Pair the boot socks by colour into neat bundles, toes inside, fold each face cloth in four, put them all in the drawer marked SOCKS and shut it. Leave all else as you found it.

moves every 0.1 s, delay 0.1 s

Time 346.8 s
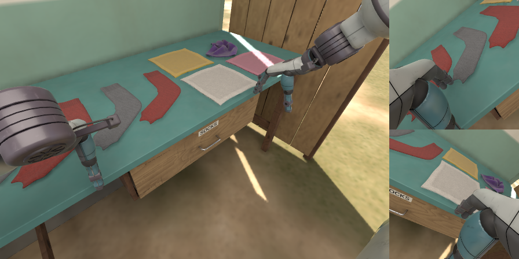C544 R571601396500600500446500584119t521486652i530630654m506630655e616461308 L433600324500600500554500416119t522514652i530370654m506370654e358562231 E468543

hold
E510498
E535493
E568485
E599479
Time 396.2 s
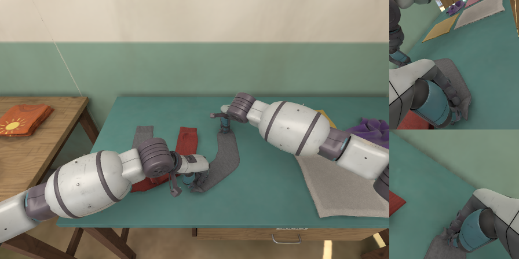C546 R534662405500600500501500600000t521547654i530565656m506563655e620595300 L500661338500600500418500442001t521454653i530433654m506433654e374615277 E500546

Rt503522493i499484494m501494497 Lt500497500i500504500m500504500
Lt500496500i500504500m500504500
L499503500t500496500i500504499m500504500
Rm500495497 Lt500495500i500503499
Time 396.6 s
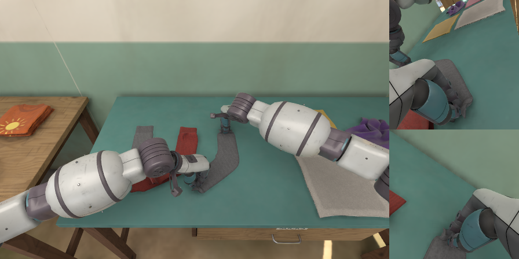C546 R534662405500600500501500600000t521548654i531563655m506562655e620595300 L501661338500600500418501442000t521452653i530437655m506437654e374615277 E500546

Lt500494500
Lm500500501
Lt501492497i500505498m500502499
Lt502486495i499511497m501505498
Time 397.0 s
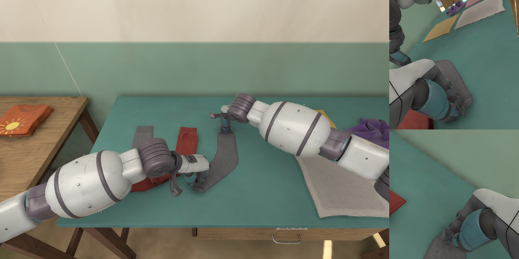C546 R534662405500600500501500600000t520548654i531563655m506562654e620595300 L501661338500600500418500442000t521450654i530436655m506439655e374615278 E500546

Lt502481493i499514495m501506497
L500503501
hold
hold
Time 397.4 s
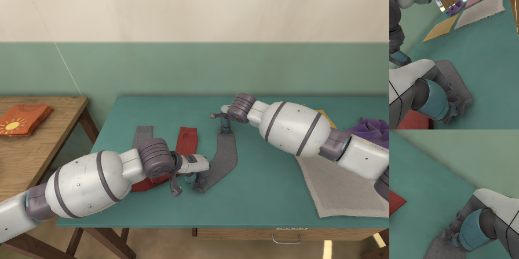C546 R534662405500600500501500600000t520548654i531563655m506562654e620595300 L501661338500600500418500442000t520448653i531438655m506441654e374615277 E500546

hold
R502498499 L502497500
R504491497 L504490500
R506480496 L507479500
R507471495 L509471498
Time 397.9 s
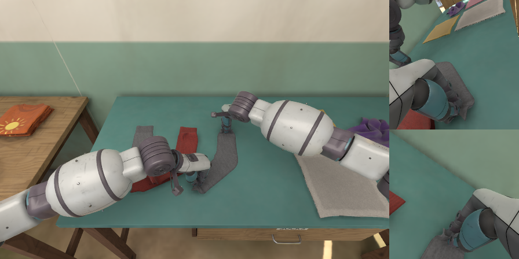C547 R535657404500600500501500600000t520548654i531563655m506562654e622593299 L502656337500600500418500442000t520448653i531437655m506441654e375614279 E500546

R506467495e510484500 L507467497
R503466495e508483502 L504466497
R500463495e507483503 L501464498
R497461495 L499461498t501500500i499498500m499495501
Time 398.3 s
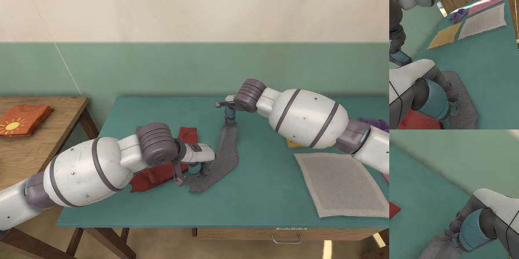C546 R537643402499600501501499600000t520548654i531563655m506562654e626587299 L504642336500600501418501442000t520448653i531437655m506441654e376611284 E500546

R497461495 L498461497
R496465495 L497464497
R496475495 L497475497i500501499m500498500
R494485495 L496485497i500502499
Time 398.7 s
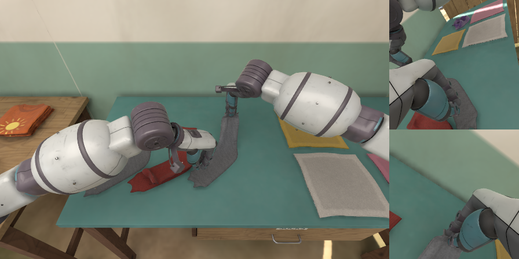C546 R535628400499600501500499600000t520548654i531563655m506562654e627582301 L503627335500600501418501442000t520449654i530434655m505436655e376605289 E500546

R490494495 L492494496t501499499
R485497496e494498507 L487497496t501498499m500501499
R480500495e490499509 L482500495i500503499m500501500e482491489
R475499495 L477500495t502497499m500501500
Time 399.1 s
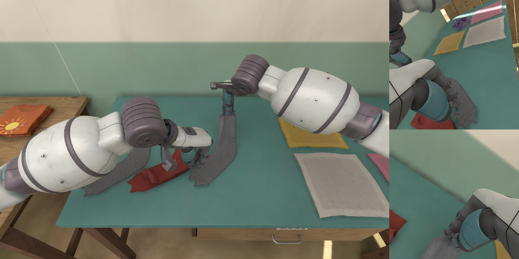C546 R530626398500600500501500600000t520548654i531563655m506562654e624581303 L498625333500600500418500442000t520449653i530435655m506436654e371603286 E500546

R470499495 L472499494
R468501495 L469500494
R464500495 L466500494
R461500495e474503517 L463500494
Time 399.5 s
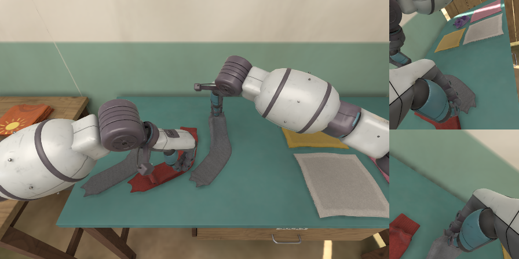C546 R518626396500600500500500600000t520548654i531563655m506562654e618583307 L487625331500600501418501442000t520449653i530435655m506436654e363599280 E500546

R459500495e471501517 L461500494
R459500496e469502517 L460500495
R458499496 L460499496
R458502496 L460501495
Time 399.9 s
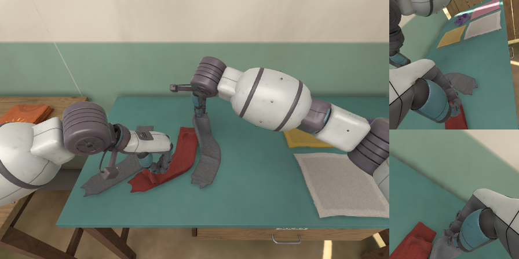C546 R499626393500600500501500600000t520548654i531563655m506562654e603585316 L468625328500600501418501442000t520449653i530435655m506436654e346587263 E500546

R459500498 L460500497t501497499
R460500498e467500513 L461500497
R462500498 L463501498
R464500499 L465501499
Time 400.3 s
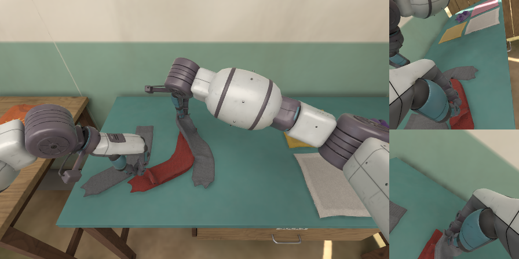C546 R481626393500600500500500600000t520548654i531563655m506562654e589586321 L452625327500600501418501442000t520449653i530435655m506436654e336575249 E500546

R467504500 L466504500
R468505501 L468505501i500502499
R472507501e475501506 L471507501
R476507500e479500505 L476507500
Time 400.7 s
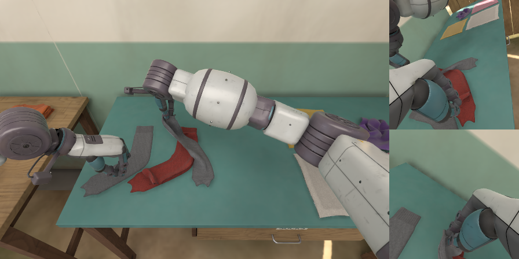C546 R468628393500600500501500600000t520548654i531563655m506562654e576587324 L438627327500600500418500442000t520449653i531435655m506436654e331564239 E500546

R483506500 L483506500
R489504500 L489504500
R495502500 L495502500
hold
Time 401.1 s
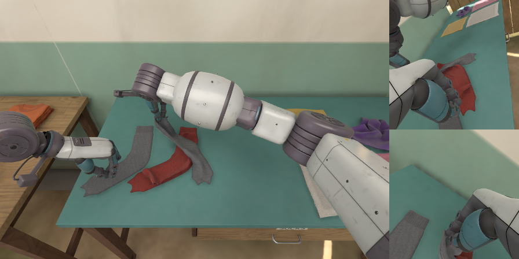C546 R462629393500600500500500600000t520548654i531563655m506562654e571588325 L433628327500600500418500442000t520449653i531435655m506436654e330560235 E500546

L500500500
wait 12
Lt501498499
hold
hold
R503495498
R506490496 L499499499
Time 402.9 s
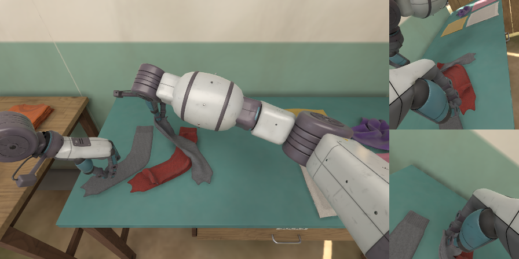C546 R462629392500600500500500600000t520548654i531563655m506562654e572588325 L433628327500600500418500442000t520449653i531435654m506436654e330560235 E500546

R510483492501500500500 L498498499
R513479489502500500500 L498497498
R515477488503500500500e518490500 L498497498
R515477488 L498497498
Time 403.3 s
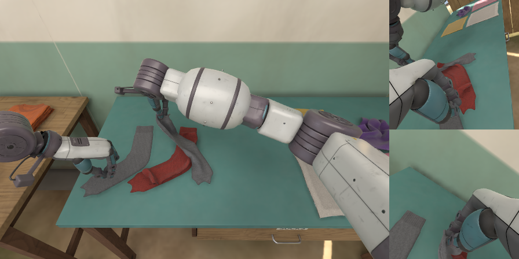C546 R467622389499600503500497600000t520548654i531563655m506562654e578585324 L432628326500600500418500442000t520449652i531435654m506436654e329559234 E500546

R514477487502500499500 L498497498
R513477487502500499500 L497497498
R512476487502500500500 L497497498
R513477487501500500500 L497497498
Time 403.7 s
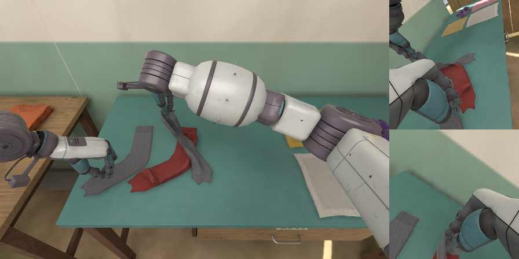C546 R472613384500600506500494600000t520548654i531563655m506562654e583582324 L431627326500600500418500442000t520449652i531435654m506436654e329557233 E500546

R513478486501500499500e513489500 L497498498
R512477485502500499500e513488500 L497498498
R512477485502501500500e512489499 L497498498
R512477485502501500500 L496498497
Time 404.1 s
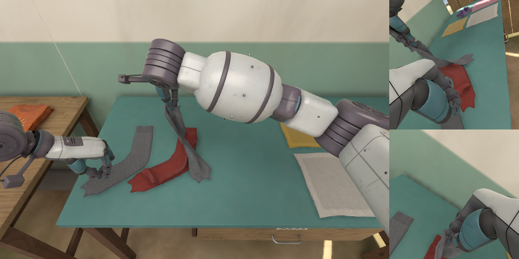C546 R479602378500600510500490600000t520548654i531563655m506562654e590578324 L430625325500600500418500442000t520449652i531435654m506436654e328555231 E500546

R513477485503502499500 L496498498
R513478484503502499500 L497498498
R512478484503502500500 L497498498
R513477484503502500500 L496498498
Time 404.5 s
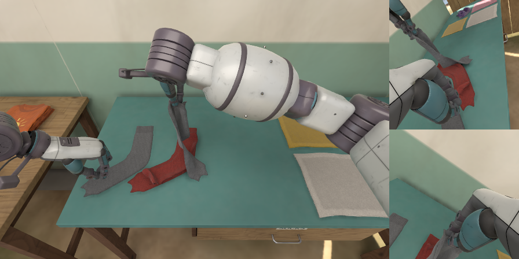C546 R484592371500599514503486599000t520548654i531563655m506562654e594575323 L428625324500600500418500442000t520449652i531435654m506436654e328552230 E500546

R513477483503503499500e507487501 L496498499
R511477483503503499500e509476503 L496498499
R509478482503502499500e511463505 L496498498
R508478482503502499500e512455504 L495498497
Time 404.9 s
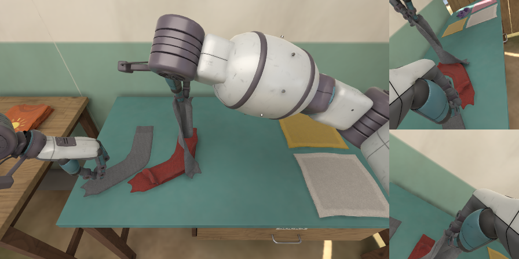C546 R489584365501598519506481598000t520548654i531563655m506562654e597569323 L427624323500600500418500442000t520449652i531435654m506436654e328551229 E500546

R506478482503503500500e508456504 L495498497
R504477482503503500500e504459503 L494497498
R501480480502502499500e499463504 L494498497
R498478480503502499500e495460504 L493496498
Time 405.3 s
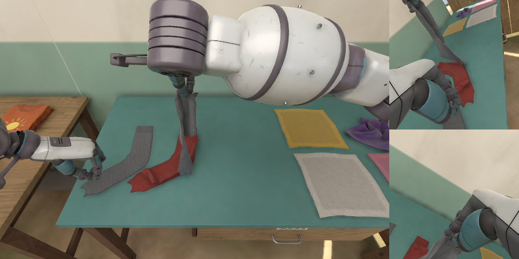C546 R492574358502597524510476596000t520548654i531563655m506562654e601551325 L425623322500600500418500442000t520449652i531435654m506436654e327547227 E500546

R494480480504502499500e490455504 L493497496
R492479480504503499500e487450503 L492496496
R491482481503502499500e486454502 L492497496
R491485483503502499500e485459501 L493497497
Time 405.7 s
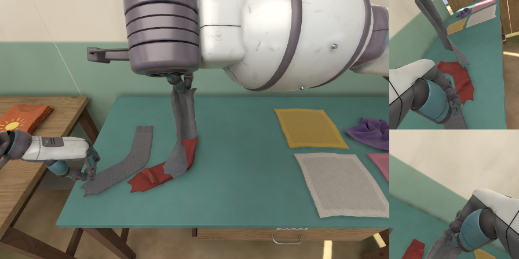C546 R489564349504595531513469594000t520548654i531563655m506561654e597528326 L421621321500600500418500442000t520449652i531435654m506436654e327542223 E500546

R493490488e488469500 L495498498
R494492493501501500500e490477499 L497497499
R498498497
hold
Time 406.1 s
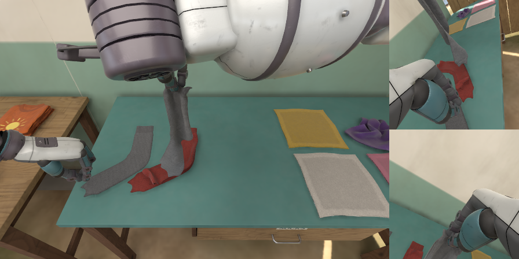C546 R487561344506594534514466593000t520548654i531563655m506561654e593518326 L419620320500600500418500442000t520449652i531435654m506436654e327540222 E500546

hold
hold
hold
hold
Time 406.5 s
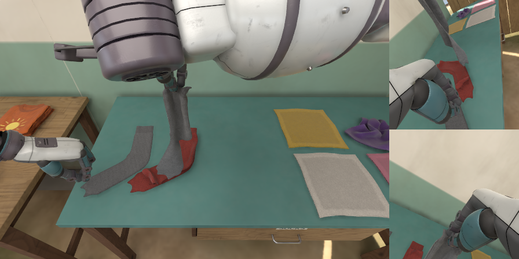C546 R487560344505594533514466593000t520548654i531563655m506561654e593519326 L419620320500600500418500442000t520449652i531435654m506436654e327540222 E500546

hold
hold
B500503500
B500508500
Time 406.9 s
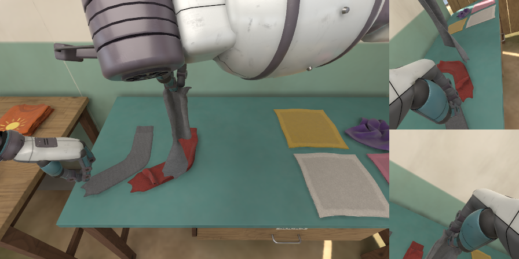C546 R487560344505594533514466593000t520548654i531563655m506561654e592519326 L419620320500600500418500442000t520449652i531435654m506436654e326540222 E500546

B500514500
B500520500
R496500500 B500525500
B500529500
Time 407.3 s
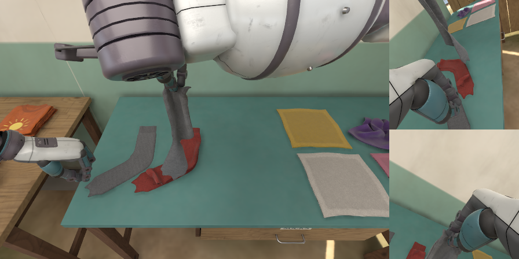C546 R487560344505594533514466593000t520548654i531563655m506561654e591519326 L419620320500600500418500442000t520449652i531435654m506436654e325540222 E500546

B500532500
B500534500
B500535501
B500537501
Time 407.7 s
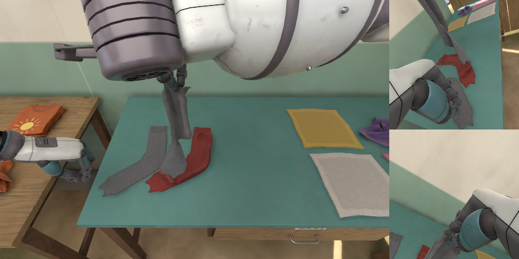C546 R487560344505594533514466593000t520548654i531563655m506561654e590519326 L419620320500600500418500442000t520449652i531435654m506436654e325540222 E500546

B500537500
B500536500
B500534500
B500531500
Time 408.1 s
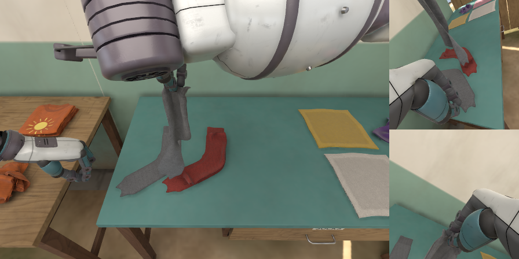C546 R487560344506594533514466593000t520548654i531563655m506561654e591519326 L419620320500600500418500442000t520449652i531435654m506436654e325540222 E500546

B500528500
B500524500
B500519500
B500513500
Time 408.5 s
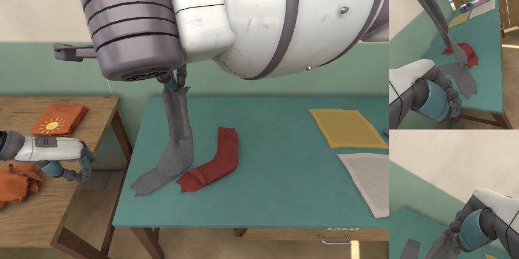C546 R487560344506594533514466593000t520548654i531563655m506561654e592519326 L419620320500600500418500442000t520449652i531435654m506436654e326540222 E500546

B500508500
hold
hold
hold
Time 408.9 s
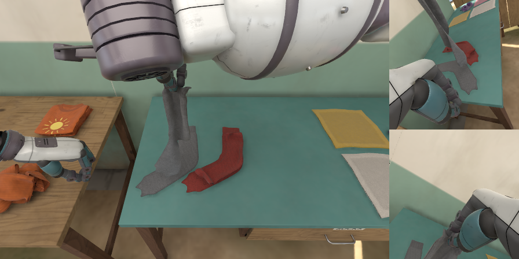C546 R487560344506594533514466593000t520548654i531563655m506561654e593519326 L419620320500600500418500442000t520449652i531435654m506436654e327540222 E500546

hold
hold
hold
hold
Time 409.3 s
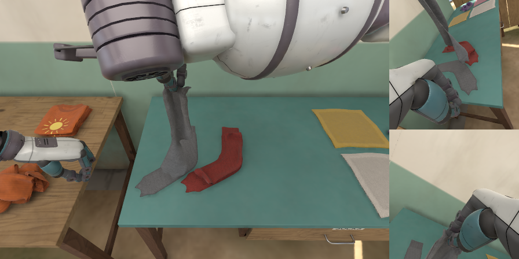C546 R487560344505594533514466593000t520548654i531563655m506561654e593519326 L419620320500600500418500442000t520449652i531435654m506436654e327540222 E500546

hold
hold
hold
hold
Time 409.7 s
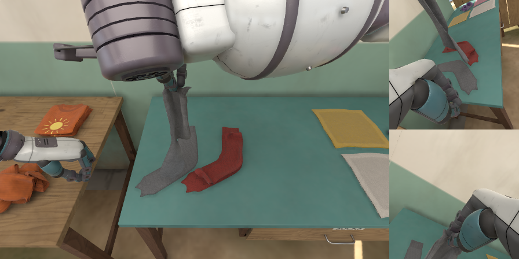C546 R487560344505594533514466593000t520548654i531563655m506561654e592519326 L419620320500600500418500442000t520449652i531435654m506436654e327540222 E500546

hold
hold
hold
hold
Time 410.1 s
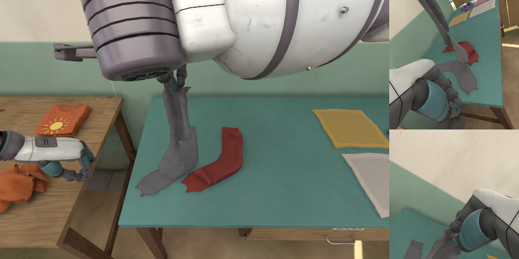C546 R487560344505594533514466593000t520548654i531563655m506561654e593519326 L419620320500600500418500442000t520449652i531435654m506436654e327540222 E500546

hold
hold
hold
hold
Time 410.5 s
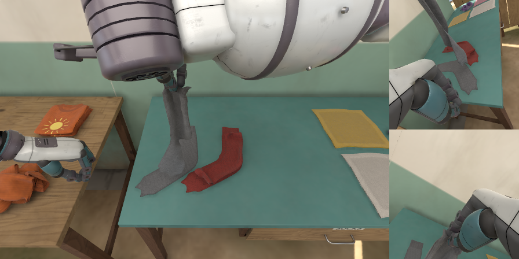C546 R487560344505594533514466593000t520548654i531563655m506561654e593519326 L419620320500600500418500442000t520449652i531435654m506436654e327540222 E500546

hold
hold
hold
hold
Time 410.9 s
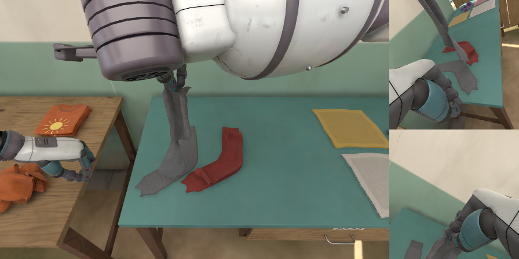C546 R487560344505594533514466593000t520548654i531563655m506561654e593519326 L419620320500600500418500442000t520449652i531435654m506436654e327540222 E500546

hold
hold
hold
hold
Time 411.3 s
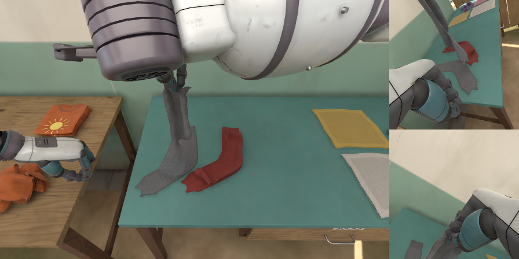C546 R487560344505594533514466593000t520548654i531563655m506561654e593519326 L419620320500600500418500442000t520449652i531435654m506436654e327540222 E500546

hold
hold
hold
hold
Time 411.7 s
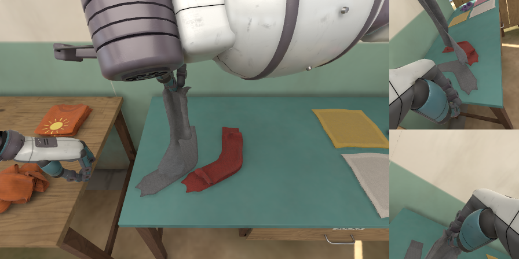C546 R487560344505594533514466593000t520548654i531563655m506561654e593519326 L419620320500600500418500442000t520449652i531435654m506436654e327540222 E500546

hold
hold
hold
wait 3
R497500498500501500500e495495501
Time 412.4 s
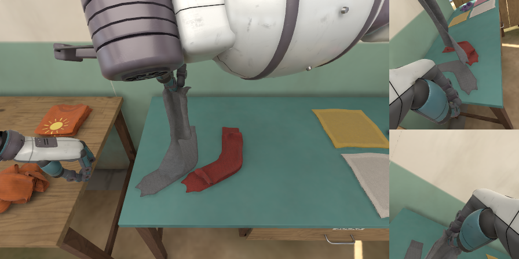C546 R487560344505594533514466593000t520548654i531563655m506561654e593519326 L419620320500600500418500442000t520449652i531435654m506436654e327540222 E500546

R493500496500502500500e488487501
R488500494500503500500e481479501
R485500492500504500500e476472500
R485502491500505500500e473473500
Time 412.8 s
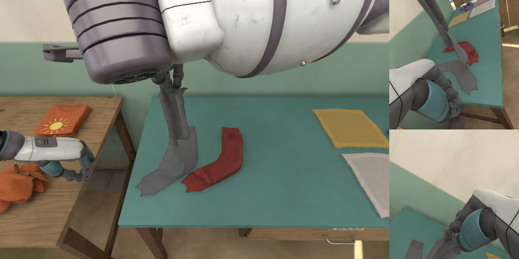C546 R484560343506594533517466593000t520548654i531563655m506561654e588514327 L419620320500600500418500442000t520449652i531435654m506436654e327540222 E500546

R485502491500505500500e472473499
R486503491500505500500e472473498
R486503492500505500500e472474496
R486502492500505500500e472471494
